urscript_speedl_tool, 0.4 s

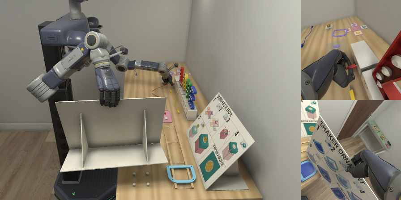R -131 445 792, -6 99 9, 51 11 -85, 0, tips 18 47 122, 21 59 126, 4 53 125, -12 49 120, -28 54 110. L 210 777 1710, 46 89 0, 10 -6 -99, 1, tips 16 -36 105, 19 -59 107, 6 -45 63, -10 -43 55, -22 -42 51. Base. Camera 1667, 2 47 88, 100 -4 0

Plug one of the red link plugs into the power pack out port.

speedl(in_tool([-0.001, -0.001, 0.000, 0.00, 0.00, 0.00]), a=5) # right
rq_move(255) # right
set_thumb([0.000, 0.000, 0.000]) # right
set_index([0.000, 0.000, 0.000]) # right
set_middle([0.000, 0.000, 0.000]) # right
set_ring([0.000, 0.000, 0.000]) # right
set_little([0.000, 0.000, 0.000]) # right
speedl(in_tool([0.013, 0.003, 0.004, 0.00, 0.00, 0.00]), a=5) # left
rq_move(255) # left
set_thumb([0.000, 0.000, 0.000]) # left
set_index([0.000, 0.000, 0.000]) # left
set_middle([0.000, 0.000, 0.000]) # left
set_ring([0.000, 0.000, 0.000]) # left
set_little([0.000, 0.000, 0.000]) # left
set_base([0.000, 0.000, 0.000])
